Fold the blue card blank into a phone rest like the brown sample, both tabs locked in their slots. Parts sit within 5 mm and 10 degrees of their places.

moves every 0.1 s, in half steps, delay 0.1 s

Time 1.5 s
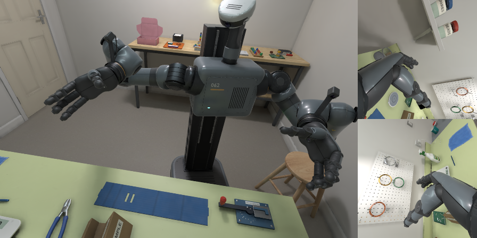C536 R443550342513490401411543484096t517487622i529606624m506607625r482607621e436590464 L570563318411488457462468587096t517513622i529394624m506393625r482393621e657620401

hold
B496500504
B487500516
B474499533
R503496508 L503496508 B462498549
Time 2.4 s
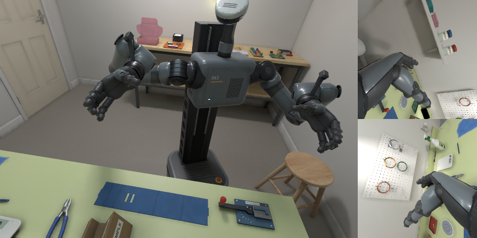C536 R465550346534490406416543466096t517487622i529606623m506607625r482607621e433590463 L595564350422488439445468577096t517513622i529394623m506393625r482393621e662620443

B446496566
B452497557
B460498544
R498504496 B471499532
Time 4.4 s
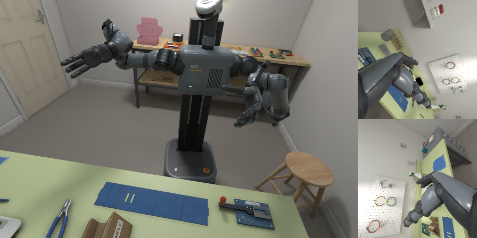C536 R416550405504490401410543492096t517487622i529606623m506607625r482607621e421591523 L541563369407488465470468590096t517513622i529394623m506393625r482393621e637620446

B499499430
B499499436
B499499442
B499499451
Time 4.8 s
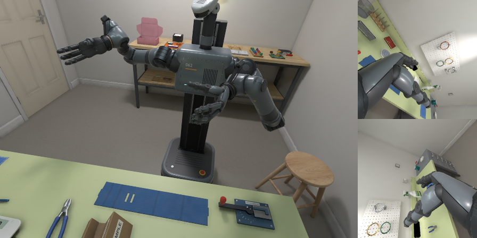C536 R398550433483490402410543511096t517487622i529606623m506607625r482607621e427591548 L512563372402488485490468594096t517513622i529394623m506393625r482393621e622620427

R502500498 B499499461
B500499470
R502498498 L504500498 B500499480
R500500496 B499499491
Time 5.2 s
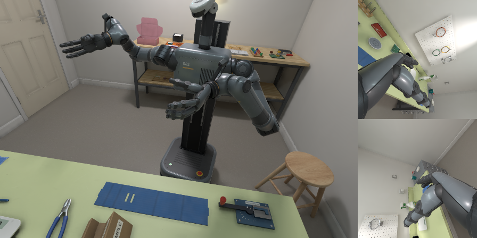C536 R390550450472490405412543521096t517487622i529606623m506607625r482607621e433591562 L497563376401488497500468595096t517513622i529394623m506393625r482393621e611620417

R502500496
hold
L502500500
hold
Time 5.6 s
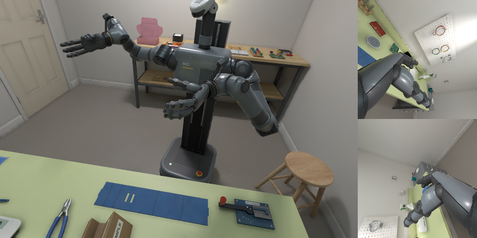C536 R390550450471490405412543522096t517487622i529606623m506607625r482607621e434590564 L497563376401488497501468595096t517513622i529394623m506393625r482393621e610620416

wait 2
B500500500
Rm500491501r500497501
Rm500466493r502477499
Ri500499500m500445472r505443481
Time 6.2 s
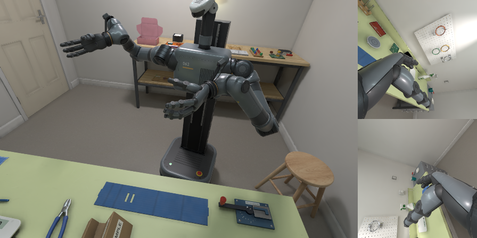C536 R390550450471490405412543522096t517487622i529606623m506601625r482605622e434590564 L497563376401488497501468595096t517513622i529394623m506393625r482393621e610620416

Rm500450457r504440456
Rm500473462r502462451
hold
Rm500497492r500498488
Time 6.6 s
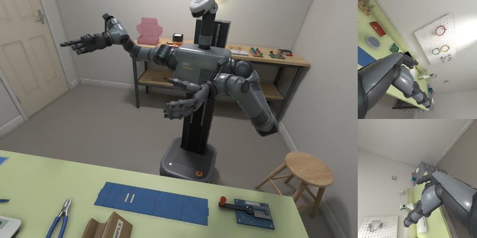C536 R390550450471490405412543522071t517487622i529605624m506545582r487540576e434590564 L497563376401488497501468595096t517513622i529394623m506393625r482393621e610620416

Rm500499495r500500494
R502504498500498496500t500504501i499491501 L500502500502504502500
R509518491498494482500t500509502i499486502 L496508496511514511500
R516534484496490464500t500511501i499485501 L491516493521526522500
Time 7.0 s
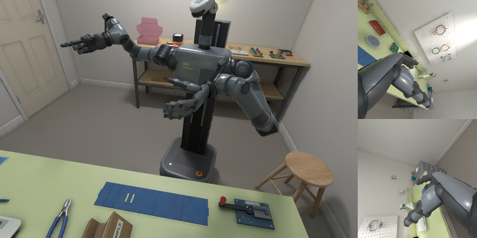C536 R391551450472491404413546521066t517489623i528599624m506543575r487540567e434590564 L496564376401487500504466594096t517513622i529394623m506393625r482393621e610620416

R523552477492484447500t500512500i499487500 L489522489532536532500
R531562474488480433500t500512500i499489500 L488520485543542541500e477540529
R535566474486478429500t500512500i499488500 L488518481550542544500e450556536
R535564476486478429500t500514500i499488500 L489514479552538546500
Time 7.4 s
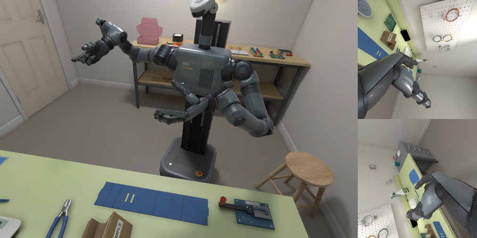C536 R397563445481493402439579507042t517504623i527583625m506543575r487540567e433593562 L494567374411459519540448576096t517513622i529394623m506393625r482393621e608626421

R535562476484480429500t500512500i499488500 L489510479556534546500
R538560477483482427500t500510500i499489500 L491508479558530546500
R540558477481482428500t500508500i500494500e515542494 L493506477560526545500
R540558477482482430500t500508500i500496500 L493506475563522543500e445522533
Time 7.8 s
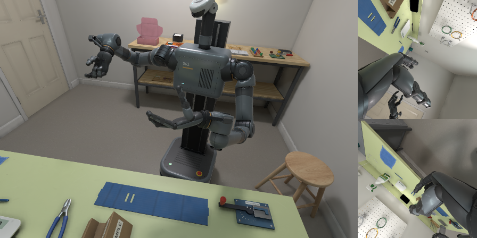C536 R406577439490488401490599489021t517518624i525568625m506543575r487540567e434600560 L493568369436424513574444538096t517513622i529394623m506393625r482393621e592637429

R538556479482482430500t500499500i500497499 L493506473567520538500e476512517
R540554479480484430500t501509498i499487496m500500498r500500498 L494508468569516536500e491506511
R540554477481486428500t500502500i500499500m500501500r500500499 L494512466570512534500e495506509
R540552477481486428500t499504500i500503501r500500501 L494514464572508532500e488508514
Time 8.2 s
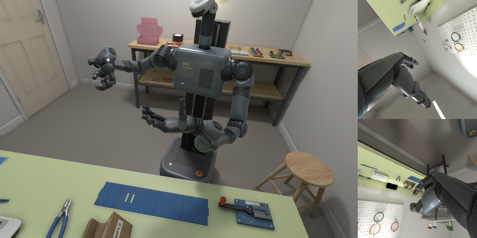C536 R414589434493478403544587477010t517525623i525559623m506544574r487540566e440612558 L492569361461411477592460500096t517513622i529394623m506393625r482393621e585640434

R538552477482486430500t500505499i500499500m500500501r500500501 L494518464574506528500e482508516
R537550475484486429500t499501500i500503500 L492522465574504526500e485504512
R537552475483486427500t500500501 L492526463575502521500
R537552473485486427500 L492530463577500517500
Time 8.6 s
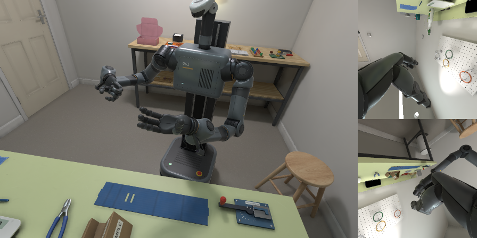C536 R423601429488470405585546475009t517528623i525563624m506544575r487540567e449627552 L491574351477430432597487480096t517513622i529394623m506393625r482393621e582641437

R537552469488488429500i500502501 L494538464578498515500
R537552469490488429500 L492544465578496513500
R536554467489486427500 L492552467579496507500
R536556464491486427500 L490558469579496503500
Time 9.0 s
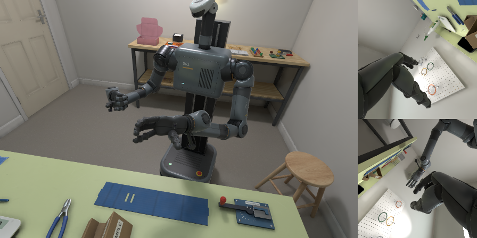C536 R430611423481469407598498480012t517527624i525566625m506544575r487540567e462639544 L490583343483471406598508480096t517513622i529394623m506393625r482393621e583638431

R537556459494486428500e563532454 L491566471579496501500
R537556457496484428500e544520465 L491574471580494499500
R539556453499484428500e518510480 L491580475580494495500
R539560451501484427500e506506483 L489588479580496493500
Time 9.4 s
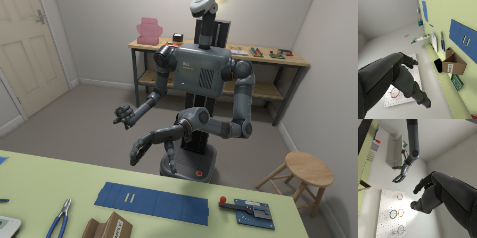C536 R439625413476478405579438494012t517527624i525566625m506544575r487540567e474645535 L488602335487537408598519494096t517513622i529394623m506393625r482393621e583630420

R540562447503482427500e501508476 L490596481579498491500e460464470
R540560443506482431500e493508473 L492598483577498489500e455462473
R534554448507484441500e495508472 L494590487565498488500
R529542456507486453500e495506474 L495574493551500490500
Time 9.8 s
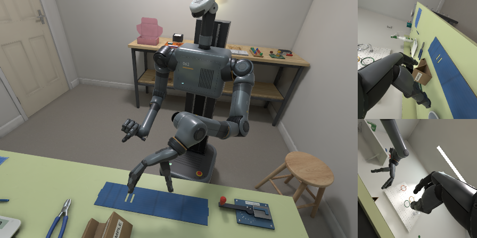C536 R447638403480491402541409500012t517527624i525566625m506544575r487540567e474647529 L486622332493578438599513505096t517513622i529394623m506393625r482393621e575622414

R523528469504490467500e494502481 L496556498538500494500
R514520480504494479500e497502488 L498536498524500497500
R507510491503496490500 L500518500512500499500
L500504500
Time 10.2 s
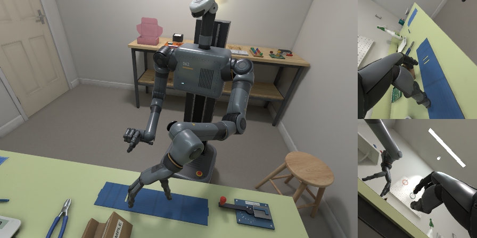C536 R453645395486499401515401499012t517527624i525566625m506544575r487540567e473648525 L485636332498594465600505507096t517513622i529394623m506393625r482393621e569616410

hold
hold
hold
L498510496
L497522492
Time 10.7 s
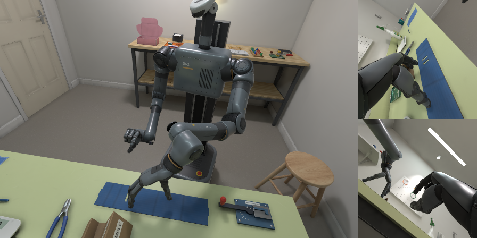C536 R453646395487500401514401498012t517527624i525566625m506544575r487540567e473648525 L485637332498594466600505508096t517513622i529394623m506393625r482393621e568616410

L497532494
L498536498
R500500500 L500530500
L500520500
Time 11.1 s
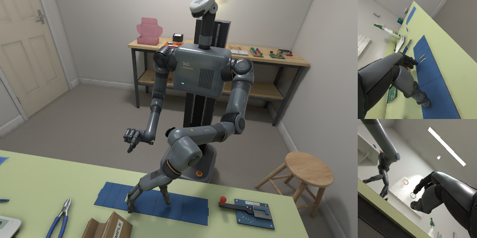C536 R453646395487500401514401498012t517527624i525566625m506544575r487540567e473648525 L484643331498594466600505508096t517513622i529394623m506393625r482393621e567617411

L500514500
L502516500
hold
hold
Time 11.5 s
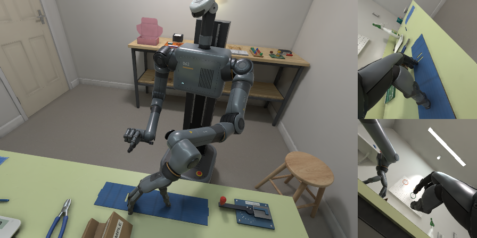C536 R453645395487500401514401498012t517527624i525566625m506544575r487540567e473648525 L484645331498594466600505508096t516514621i529394624m506393625r482393621e567617411

R499504488 L504512504t502499501
R498506480 L507508511
R497508474e487502479 L513508527t503499501
R495510474e479500478 L519508542t504499501
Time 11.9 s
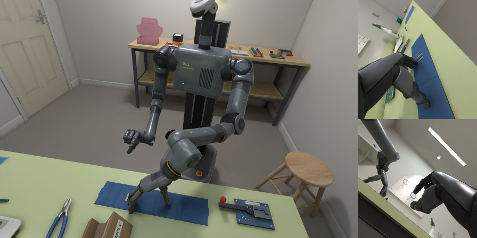C536 R453646393487500401514401498012t517527624i525566625m506544575r487540567e473648523 L485645332498594466600505508096t515513622i529393623m506393625r482393621e568619412

R495508472e483500476 L525508559
R497510472e491502475 L529508571t505499501
R497510476e495502476 L528508565
R498506480e498500480 L524508553
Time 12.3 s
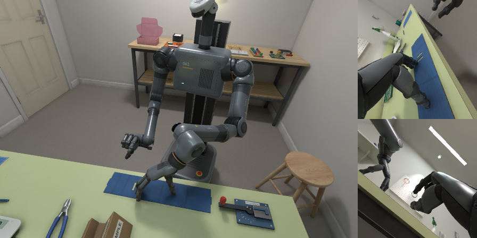C536 R452648388487500401514401499012t517527624i525566625m506544575r487540567e469649517 L489645342498594465600505507096t515513622i529393623m506393625r482393621e576628418

R498504484e498500486 L517508538
R499504490e499500492 L511508525t505499501
R499502494e500500496 L506508513
Li500501501
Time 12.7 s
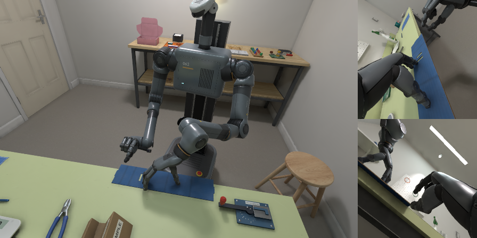C536 R452649384487500401514401498012t517527624i525566625m506544575r487540567e469649513 L493645353498594465600505507096t516513622i529393623m506393625r482393621e580632423

hold
hold
R501502488500502500500t500504499i500497499
R499504474t501508498i500493498m500500498r500500498
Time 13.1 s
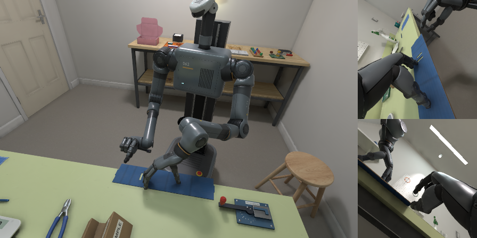C536 R451649383487500401514401498012t517527624i525566625m506544575r487540567e469649513 L493645353498594465600505507096t517513622i529394624m506393625r482393621e581632423

R498504466500502500500t500503499i500498499m500500499r500500499e488498469
R498504466t501505499i500496499m500500499r500500499e479496472
R497502472t500507498i499493498m500500497r500500497e485496476
R498500480t501512497i499489497e494498483
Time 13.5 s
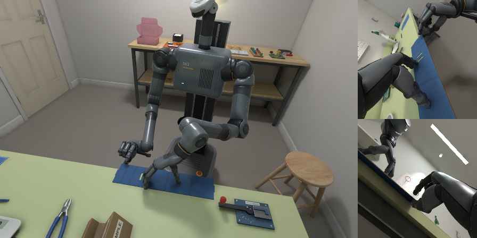C536 R451650377486499401514401499004t517532623i525562624m506544574r487540566e467648507 L493645353498594466600505507096t517514622i529394624m506393625r482393621e581632423

R499500488t499494502i500505502m500500502r500500502
Rt499490503 Lt504497501
Rt499488503i501509503
Rt500496501i500503501 Li500499500
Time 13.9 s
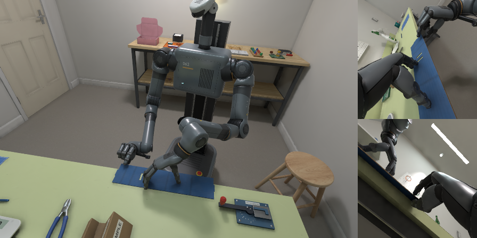C536 R451650374486500401514401498006t517530624i525563625m506544574r487540566e466648504 L493645353498594466600505507096t517514622i529395624m506393625r482393621e581633423

hold
Rt500502499
Ri500499499 Lt503496501
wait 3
L500508500
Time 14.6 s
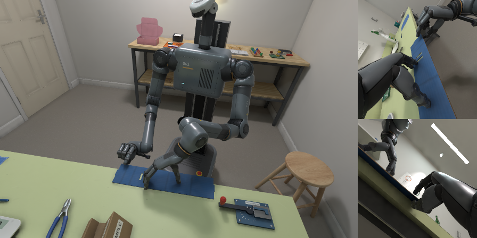C536 R451650374486500401514401498008t517529623i525563625m506544575r487540567e466648504 L493645353499594466600504507096t517513621i529393623m506393625r482393621e580632423

Lt503495501
hold
Lt503494502
L500508500500500502500i500501501
Lt503493502
L500508500t502494501
Lt502495501i500501500
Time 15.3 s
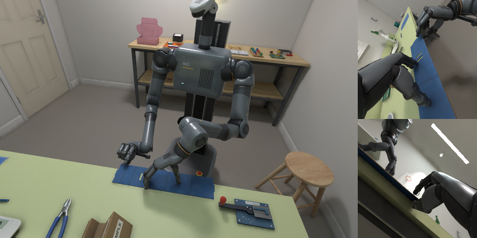C536 R451650374486500401514401498008t517529623i525563625m506544575r487540567e466648504 L493645353499594465600504507096t518512622i529394624m506393625r482393621e581632423

Lt502496500
Lt502496501
Lt502497500i500498499
Lt502496501
Li500496499
hold
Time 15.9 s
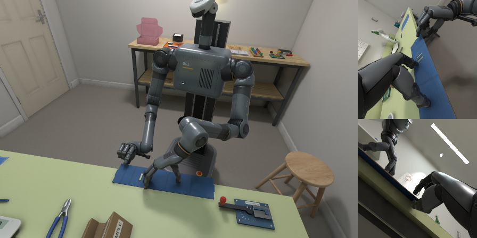C536 R451650374486500401514401498008t517529623i525563625m506544575r487540567e466648504 L493645353498594465600504507096t517512621i529397624m506393625r482393621e581632423

Li500496498
Li500496499
hold
hold
Li500498499
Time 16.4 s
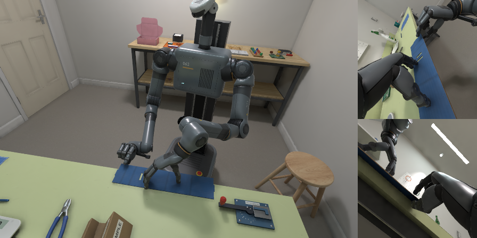C536 R451650374486500401514401498008t517529623i525563625m506544575r487540567e466648504 L493645353499594465600504507096t517512621i529393623m506393625r482393621e581632423

hold
Li500500501
Li500502501
hold
hold
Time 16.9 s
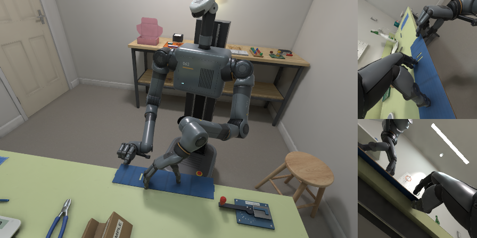C536 R451650374486500401514401498008t517529623i525563624m506544575r487540567e466648504 L493645354499594465600504508096t517512621i529392623m506393625r482393621e580632423

hold
Li500502501
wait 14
R498500500502498504500t500504500i499497500
R496498502
R498500500500498504500t500504500i499496500
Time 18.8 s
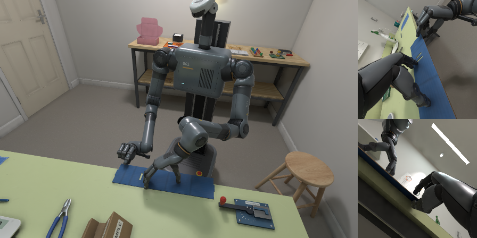C536 R451650374486500401515401498007t517530623i525563625m506544575r487540567e465648504 L493645353499594465600504508096t517512621i529394623m506393625r482393621e580632423

Rt500504500i499496500
R500500498500500500500t500504500
Rt500504500i499496500
Rt500499500i499496500
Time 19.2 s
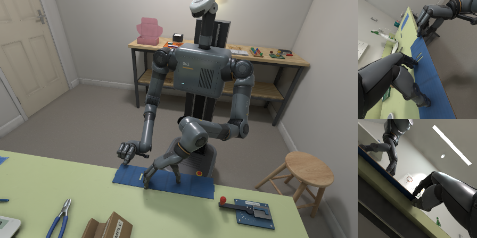C536 R451650374487500401517401498000t517535624i524558625m506544575r487540567e464648505 L493645353499594465600504508096t517512621i529394623m506393625r482393621e581632423

R500500500500500502500i499496500
R500498500501500510500i499495500
R500496498502500520500t501504499i500498499
R500492498504500530500t501514496i499490495m500500498r500500498
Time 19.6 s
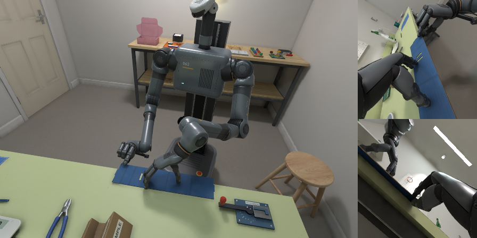C536 R451649375487500401520402498000t516534624i524553625m506544575r487540567e464648505 L493645353499594465600504508096t517512621i529394623m506393625r482393621e581632423

R502488500507500539500t503523492i499482490m500500497r500500497
R506484499508500551500t503527489i498476487
R506482499509500559500t503525489m500500497r500500497
R508482499507500562500i498476487m500500497r500500497
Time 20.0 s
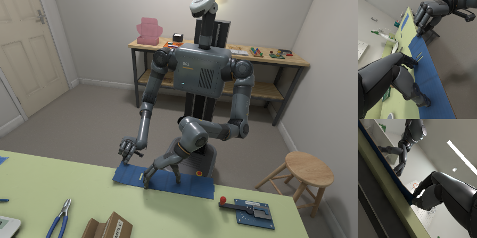C536 R451646374487500401548413493000t517538623i524552624m506544572r487540564e457646507 L493645354499594465600504507096t517512621i529394623m506393625r482393621e581632423

R510484499508500564500m500500497r500500497 Lt502497501
R512484497510500563500i498476486m500500497r500500497
R512486497510500563500
R514488498510500563500m500500497r500501497
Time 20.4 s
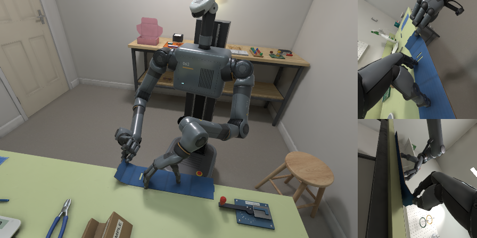C536 R453642374487500401583445489000t516539623i524552624m506544569r487540561e447641510 L493645353499594465600504507096t517512621i529394623m506393625r482393621e581632423

R514490498510498563500
R516492498509498561500m500500497r500501498
R516494498509500561500
R516496498510500563500
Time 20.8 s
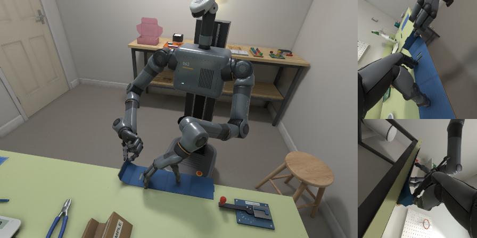C536 R457640374487500401599490487000t516539623i524552624m506544566r487541558e434632511 L493645354498594465600505507096t517512622i529394623m506393625r482393621e581633423

R518498496510500563500m500501499r500501499
R518500496510498563500
R518500498509498561500
R516502498509500559500
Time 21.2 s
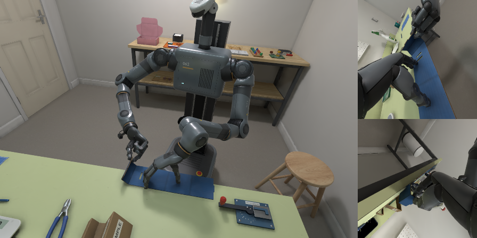C536 R461639373487500401591539488000t515539623i524551624m506545564r486542557e420616506 L493645354498594465600505507096t517511622i529394623m506393625r482393621e581633423

R512504499509500559500e461364426
R508506499509500561500e483382425
R510510501511502563500e499402424
R510508499511502563500 Li500502501
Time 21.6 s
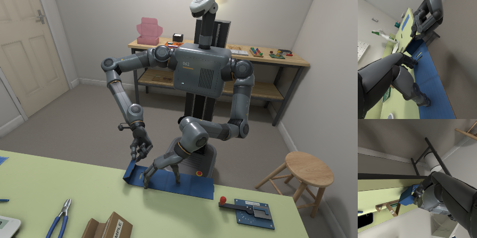C536 R464639372488499401565576491000t515539622i524551624m506545564r486543556e411588490 L493645354498594465600505507096t517511622i529393623m506393625r482393621e581632423

R512510499512500565500t506523490i498477487
R512510501510500565500 Li500503501
R512512499510500563500
R514512498511500563500
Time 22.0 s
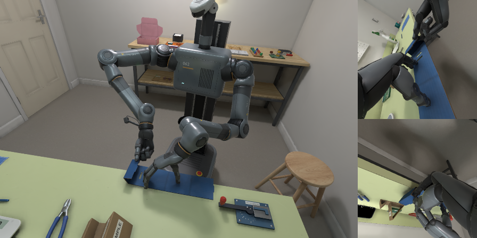C536 R466640372487499401527596496000t515539623i524551624m506545564r486543556e415575475 L493645354498594465600505507096t517511622i529393623m506393625r482393621e581632423

R514510498510500563500
R512512499510500563500i498478488
R510512499509500561500
R508512499507500562500
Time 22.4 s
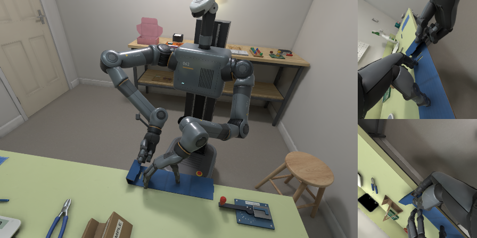C536 R468642372488500401479598502000t516539623i524551624m506545564r486543556e424573460 L493645354498594465600505507096t517511622i529395624m506393625r482393621e581632423

R506512499507500562500e557508439 Li500499500
R504512498507502558500
R504510498506502548500
R504508500506500536500
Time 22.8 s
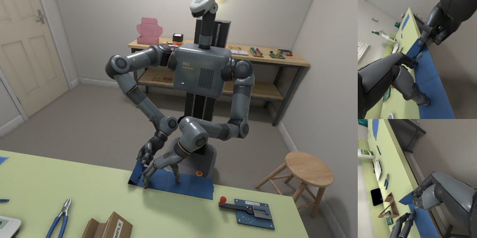C536 R470645372488500401433574508000t516539623i524551624m506545564r486543556e435575448 L493644354498594465600505507096t518510622i529394623m506393625r482393621e580632423

R502506500505500526500
R502504500502500514500
hold
R500502500
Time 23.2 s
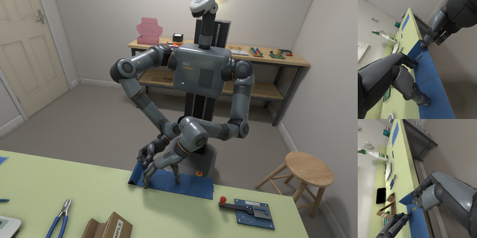C536 R471646372487500401420559510000t516539623i524551624m506545564r486543556e441576444 L493644354498594465600505507096t518510622i529393623m506393625r482393621e581632423

Li500502500
hold
hold
Lt501498500i500504502
